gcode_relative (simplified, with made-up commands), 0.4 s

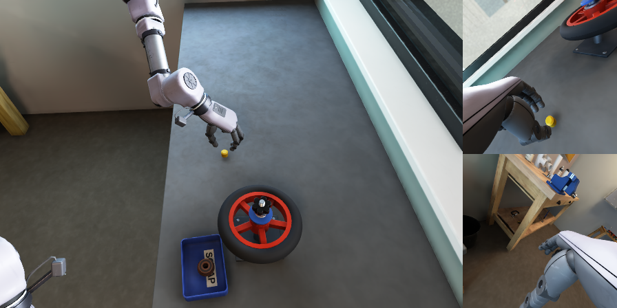R 619 68 81, 0 0 -100, 100 0 0, 96, tips 15 -12 123, 26 105 124, 5 106 125, -16 106 122, -40 102 103. L 216 520 50, 0 0 -100, -47 -88 0, 35, tips 15 -22 124, 23 -72 125, 5 -72 125, -11 -40 66, -27 -38 60. Base. Camera 789 349 735, -60 20 -77, 34 94 -1

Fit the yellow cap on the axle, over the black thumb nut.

T2 G91 G1 X0.7 Y-0.3 Z-16.9 A0.0 B0.0 C0.0 S35.4
